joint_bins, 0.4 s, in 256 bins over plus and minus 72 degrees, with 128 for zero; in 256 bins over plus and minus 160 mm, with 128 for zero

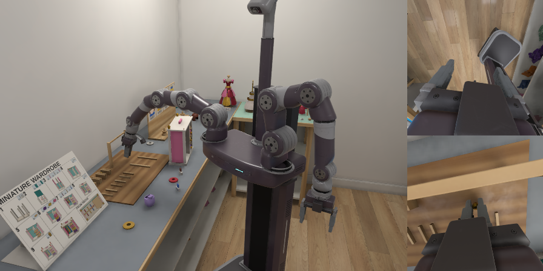R joints 72 68 16 50 9 31 -25, 255 -741 50, 16 -22 -96, -81 -58 0, 14. L joints 95 -14 73 113 0 9 -76, 44 374 107, 0 0 -100, 33 -94 0, 94. Torso joints 764. Base. Camera 989 863 867, -59 -71 -38, -77 64 -1

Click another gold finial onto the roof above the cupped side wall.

132 101 136 150 131 125 120 1 128 128 128 128 128 128 128 255 128 128 128 128
